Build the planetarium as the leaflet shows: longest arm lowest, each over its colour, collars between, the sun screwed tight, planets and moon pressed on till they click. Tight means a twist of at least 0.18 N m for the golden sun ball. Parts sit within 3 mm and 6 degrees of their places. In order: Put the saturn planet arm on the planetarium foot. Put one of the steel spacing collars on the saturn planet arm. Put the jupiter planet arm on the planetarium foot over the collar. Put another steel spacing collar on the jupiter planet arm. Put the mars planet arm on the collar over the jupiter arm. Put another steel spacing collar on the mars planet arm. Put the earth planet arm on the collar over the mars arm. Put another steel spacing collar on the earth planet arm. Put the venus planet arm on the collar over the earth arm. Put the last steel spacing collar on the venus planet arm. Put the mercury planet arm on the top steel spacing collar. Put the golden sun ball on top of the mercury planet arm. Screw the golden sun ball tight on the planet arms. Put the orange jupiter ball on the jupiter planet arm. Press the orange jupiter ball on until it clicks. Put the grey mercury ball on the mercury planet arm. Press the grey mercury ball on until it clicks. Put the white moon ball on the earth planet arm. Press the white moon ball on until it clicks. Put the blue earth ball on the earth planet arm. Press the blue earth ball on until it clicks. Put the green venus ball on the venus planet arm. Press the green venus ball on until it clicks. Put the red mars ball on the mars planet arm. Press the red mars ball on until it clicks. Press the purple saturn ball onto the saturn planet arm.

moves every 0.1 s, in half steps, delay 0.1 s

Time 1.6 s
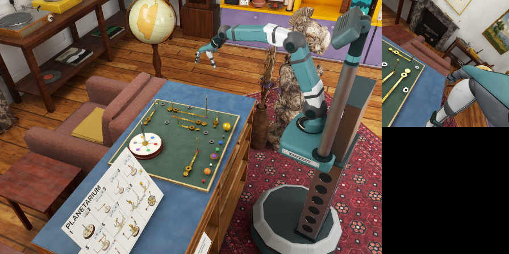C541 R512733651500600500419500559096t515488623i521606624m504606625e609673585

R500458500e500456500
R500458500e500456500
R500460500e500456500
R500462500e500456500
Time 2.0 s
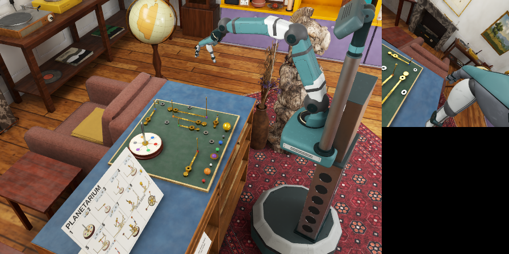C541 R512725651500600500419500559096t515488623i521606624m504606625e609666585

R500468500e500456500
R500478500e500464500
R500490500e500480500
hold
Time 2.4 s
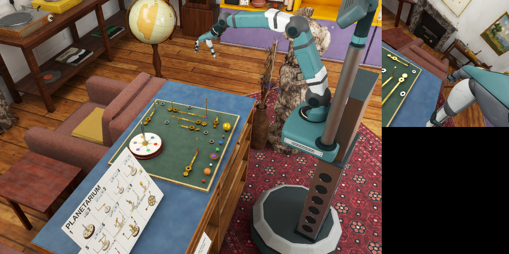C541 R512719651500600500419500559096t515488623i521606624m504606625e609657585

hold
hold
hold
R507504484500498500500
R515510465500496500500
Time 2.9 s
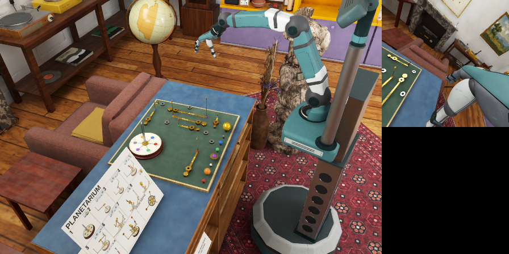C541 R512719651500600500419500559096t515488623i521606624m504606625e609657585

R527518436500494500500
R538522417500490500500
R547522403500488500500
R551520397500488500500
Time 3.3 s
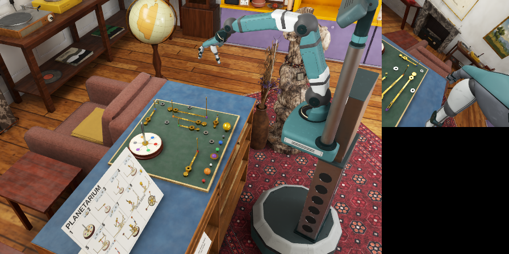C541 R520723634500600501415499553096t515488623i521606624m504606625e619652575

R556518396498488500500
R559514400498488498500
R556510412498490498500
R547506425498492500500
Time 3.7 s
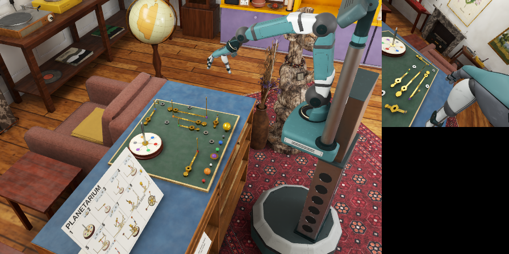C541 R530726616500600501412499547096t515488623i521606624m504606625e630648567

R534504446498494500500
R523504464498494498500
R511502483
hold
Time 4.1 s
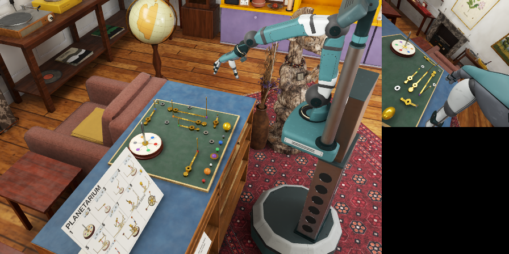C541 R537726607500600500410500543096t515488623i521606624m504606625e641648561

hold
hold
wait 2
R500504500
hold
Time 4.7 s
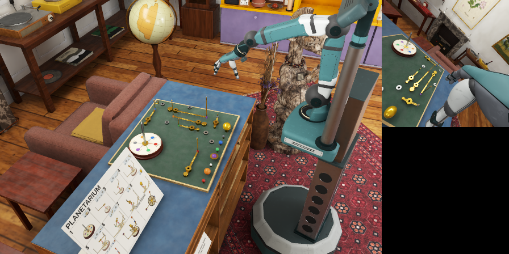C541 R537726606500600500410500543096t515488623i521606624m504606625e641648561

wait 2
Rm500499500
Ri498500500m500485500
Ri496500500m500453485
Ri495500500m501444465
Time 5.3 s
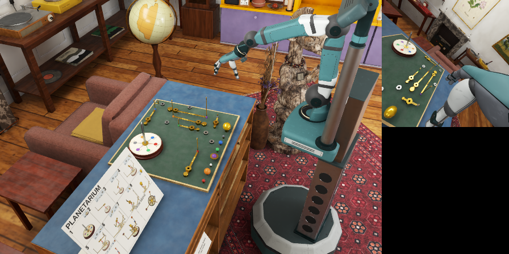C541 R537726606500600500410500543096t515488623i520606624m504598625e641648561

Ri496500500m502456453
Rm502481463
hold
Rm501498493
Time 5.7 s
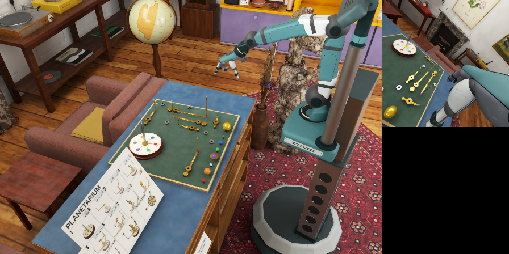C541 R537726606500600500410500543072t515488623i516605624m506544577e641648561

Rm500499498
B500500498
B499500490
B497500479
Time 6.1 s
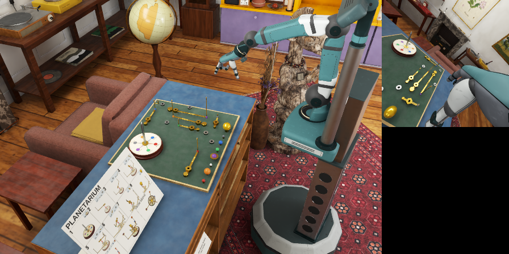C541 R538726607500600500410500544072t515488623i516605624m506543575e641648561

B496500467
B495500457
R500502502 B494500446
B492500438
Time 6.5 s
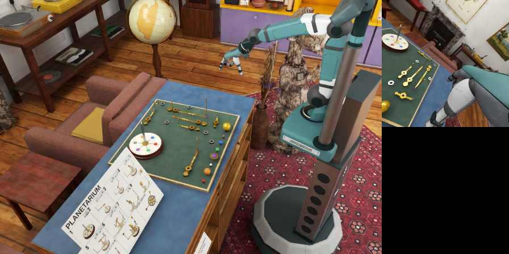C541 R546726619500600500416500554072t515488623i516605624m506543575e644648561

R502502502 B492501431
B491501425
B491501421
R502504500500500500500 B490501418
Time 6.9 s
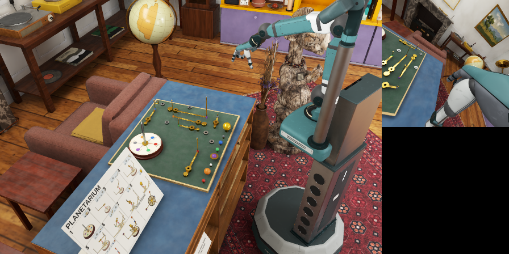C541 R566727638500600500429500571072t515488623i516605624m506543575e648648561

R502502500 B490501417
B490501416
B490501419
B490501423
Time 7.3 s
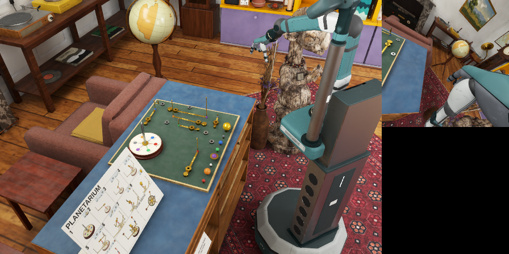C541 R591727653500600500448500585072t515488623i516605624m506543575e653648559

B491501427
B492501434
B493500442
R500502500 B494500451
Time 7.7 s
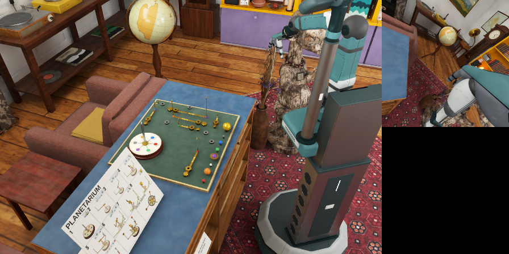C541 R612727660500600500464500593072t515488623i516605624m506543575e656648556

R500502498 B496500461
B497500471
B498500482
R498502500 B498500493
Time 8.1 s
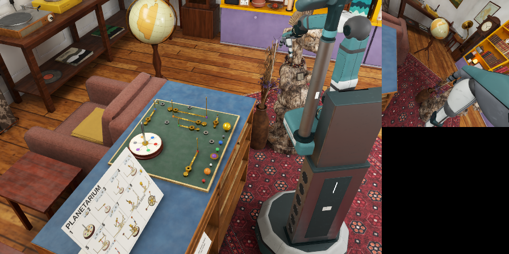C541 R625727662500600500473500596072t515488623i516605624m506543575e658648555

B494500500
B485500501
B474500501
B465500501
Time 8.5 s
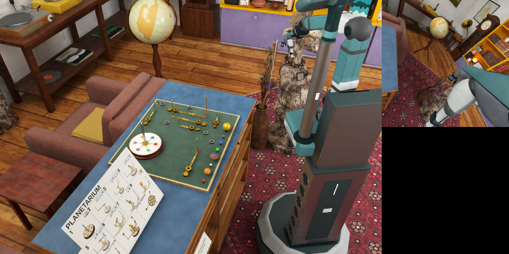C541 R626727659500600500474500597072t515488623i516605624m506543575e659648552

B456500501
B448500500
B441500500
B436500500
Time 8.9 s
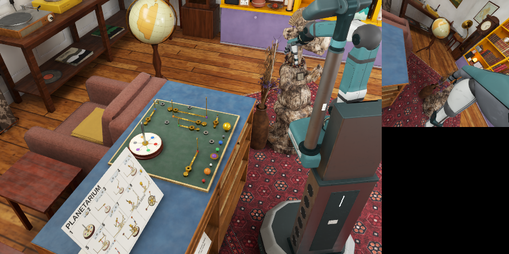C541 R627727636500600500474500597072t515488623i516605624m506543575e661648528

B432500500
B429500500
B427500500
B428500500
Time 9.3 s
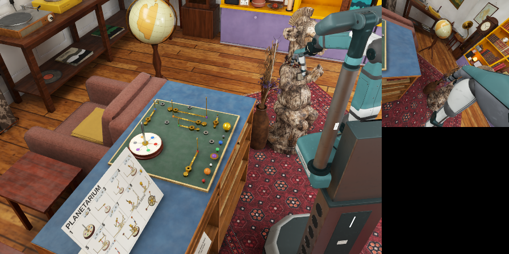C541 R630726607500600500474500597072t515488623i516605624m506543575e663648500

B429500500
B433500500
B437500500
B442500500
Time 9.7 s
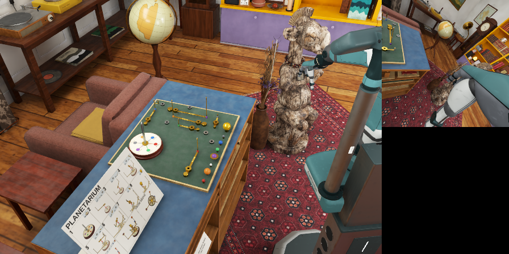C541 R632726579500600500474500597072t515488623i516605624m506543575e665648472

B449500500
B457500500
B467500500
B476500500
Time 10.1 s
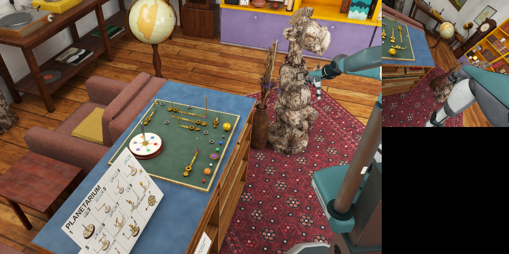C541 R633726562500600500474500597072t515488623i516605624m506543575e666648456

B486500500
B495500501
B503500506
B508500515
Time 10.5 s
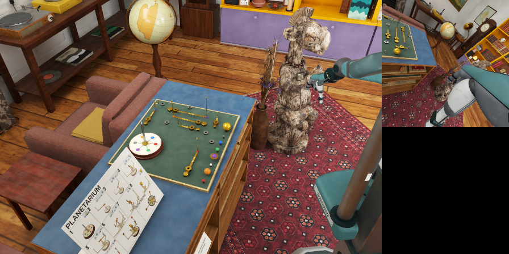C541 R633726557500600500473500596072t515488623i516605624m506543575e667648450

B512500525
R498502500 B516500534
B520501542
R498504502500500500500 B524501550
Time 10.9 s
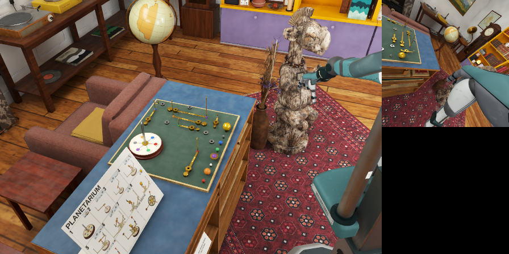C541 R621726560500600500465500594072t515488623i516605624m506543575e664648456

B527501557
B531502564
B534502571
R498502500 B536502575
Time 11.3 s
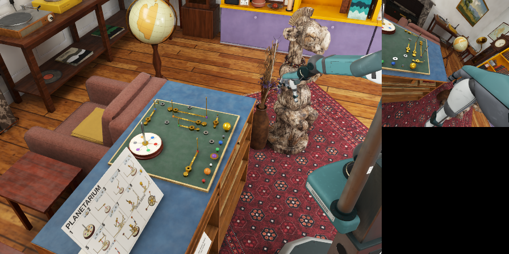C541 R597727562500600500448500586072t515488623i516605624m506543575e659648467

R498502500 B538503579
B539503584
B540503585
B541503585
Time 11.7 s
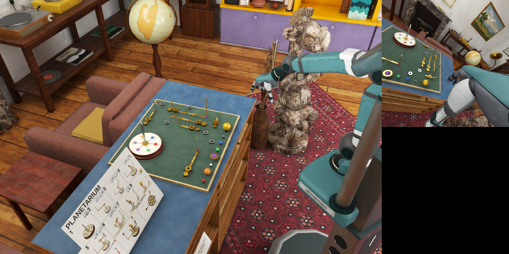C541 R566726557500600500430500571072t515488623i516605624m506543575e649648480

B541503586
B541503586
B540503584
B539503581
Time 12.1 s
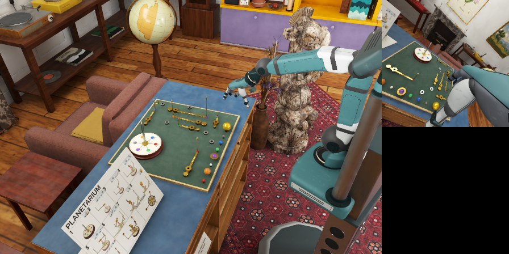C541 R540726547500600500416500554072t515488623i516605624m506543575e638648488

B536503577
B534503571
B532502565
B529502559
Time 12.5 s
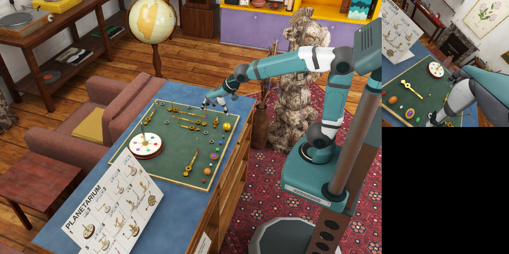C541 R513726529500600500405500533072t515488623i516605624m506543575e621648496

B525502552
B521502545
R502502500 B517501535
B513501526
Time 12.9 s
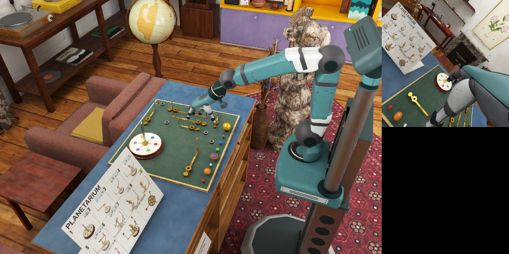C541 R501727517500600500402500520072t515488623i516605624m506543575e612648499

B509501518
B504501510
R502502500
hold
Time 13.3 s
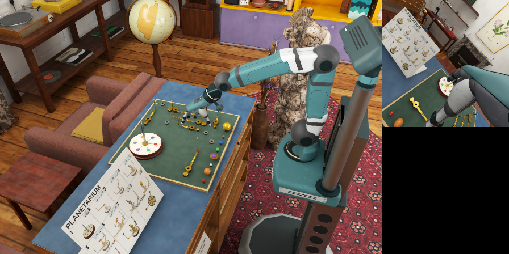C541 R498727514500600500401500517072t515488623i516605624m506543575e610648499

hold
hold
R495504518500504500500t500508501i500487501 B500500500
R489506539500510500500t500512501i500483501
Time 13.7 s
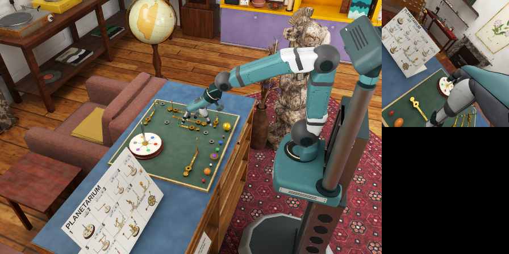C541 R498727514500600500401500517071t515488623i516605624m506543575e610648499

R479514573498518500500t500514501i500485501
R473522598498526502500t500513500i500487500
R472526616496532502500t500513500i500487500
R473528626494534502500t500513500i500488500
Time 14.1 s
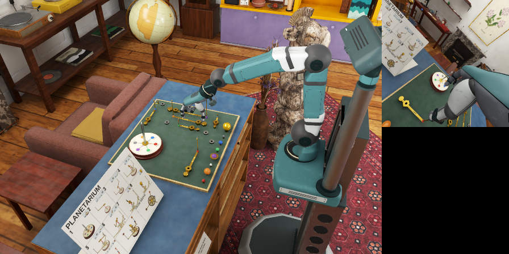C541 R493730529500600498405500531045t515504624i516585625m506543575e603648501

R475530631494536504500t500512500i500495500
R477532631494536506500t500504500
R479532631493536508500t500506499i500492499m500500499
R481532631491538507500t500502500i500498500m500500499
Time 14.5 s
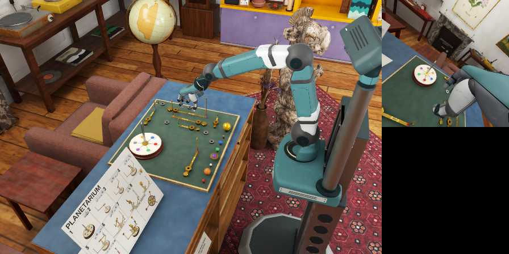C541 R488735554497600493415501553029t515516624i516577625m506543575e591650508

R483536631491540509500t500503500m500501500
R485538629491540511500t501511499i501490499m500500499
R485542627491540513500t500500501i499500500m500500501
R487546625491540515500t500499500
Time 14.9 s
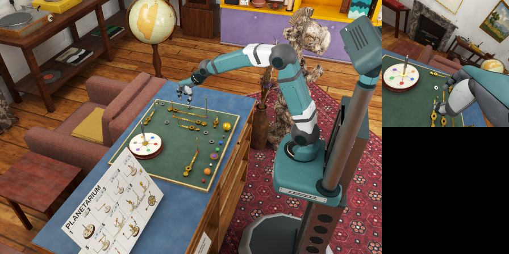C541 R483742579488598488433501574019t516522624i516569625m506544574e579656519

R487554623491540517500i499506501m500500501
R487560619491538519500
R484568611493536520500
R482576605495532520500
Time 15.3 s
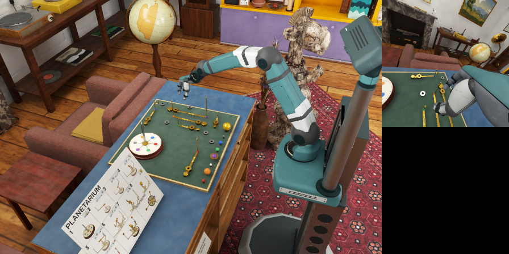C541 R479755606471595486458501591025t515519624i515574626m506543575e568668536

R481584601495528518500
R477590595497524518500
R474596584497520516500
R470598576499516512500
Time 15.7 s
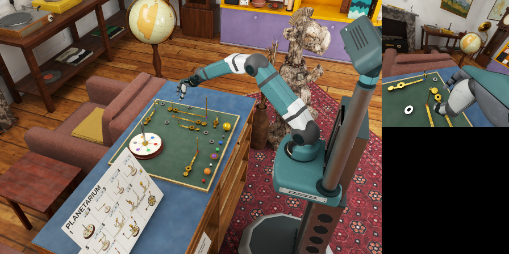C541 R473772625458590488475501597025t515519624i515574626m506543575e560684549

R471594564499510508500
R476586552502506506500
R483566535502504504500
R491546519
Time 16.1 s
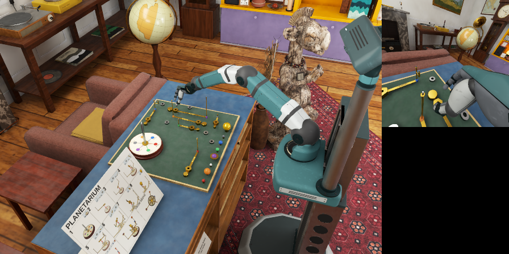C541 R468788635455589490479501598025t515519624i515574626m506543575e555699556

R497524508
hold
hold
hold
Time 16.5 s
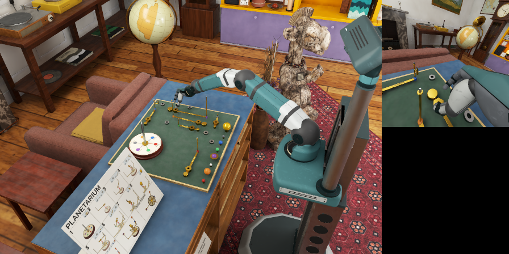C541 R467792636454588490480500598025t515519624i515574626m506543575e554705558

R498514500
R498526498
R498540496
R498544496
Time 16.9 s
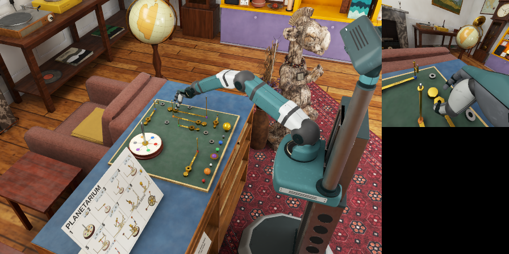C541 R467796636454588490480500598025t515519624i515574626m506543575e553708558

R500538498
R500530500t500505500i500494499
R500518500
Rt500505500i500494500
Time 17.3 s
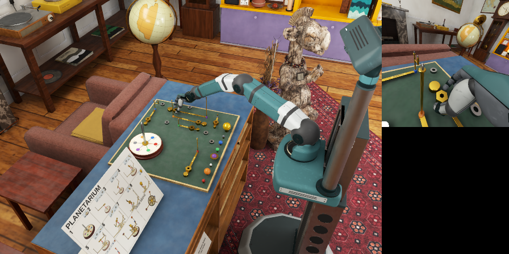C541 R467802636454588490480500598020t515522624i515570625m506543574e552712559

R500504500t500504500i500496500
R500504500t500503500i500496500
Rt500503500i500495500
Rt500504500i499500500
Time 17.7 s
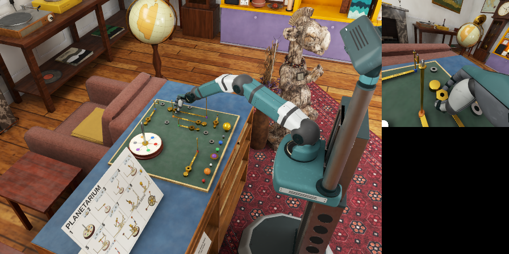C541 R467802636454588490480500598014t516526624i515567626m506543574e552712559

Ri500501500
Rt500505499i501493498m500500499
R500500500t500512497i502484496m500500497
R500484500t501518494i503478493
R502466498500502500500i503480494m500500497
R515448493494506502500t502520494m500500497
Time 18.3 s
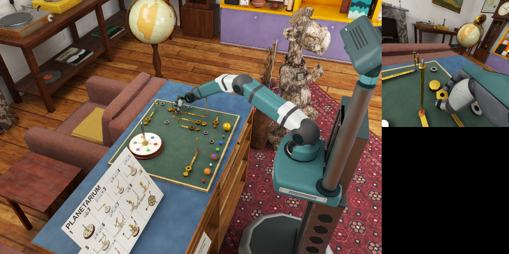C541 R467802636454588490480500598012t515527624i515565625m506544572e552711559

R531440486488512501500i503481494m500500497
R548446475482518503500m500500497
R559458464476524504500
R561472454470528504500m500500497
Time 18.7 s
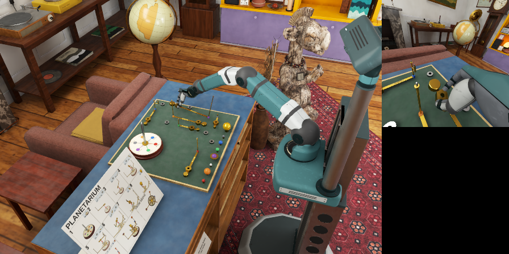C541 R474790632451586487489509599012t515527624i515565625m506544568e557695555

R560480450468530502500
R558488444466532500500
R554492440464534499500t503519494m500500497
R549494435464536497500
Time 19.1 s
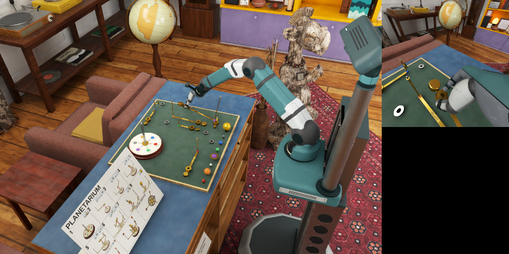C541 R486785621445581480511531594012t514528624i515565625m506544566e563683550

R543498431464536495500
R537500426462538493500m500501499
R532500422461542489500
R522500421461544485500
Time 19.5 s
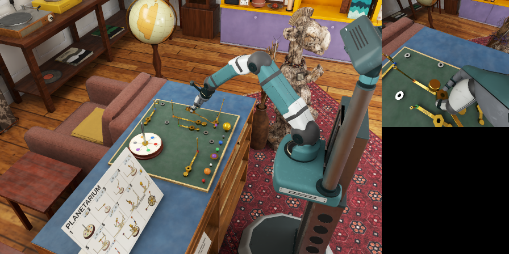C541 R494785608441577476532550580012t515528624i515565625m506544563e565677546

R514502419461544481500
R504502418462546475500
R496500416464550469500
R484498419467554462500
